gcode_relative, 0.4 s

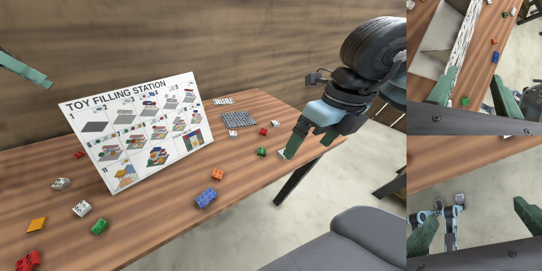R 362 -350 201, 1 0 -100, 0 -100 0, 110. L 650 204 331, -13 -68 -73, -80 -36 47, 50. Base. Head -20 42. Camera 223 -29 455, 70 -25 -67, -34 -94 0

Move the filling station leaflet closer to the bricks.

M100 (base) 24.1 -19.5 -3.8
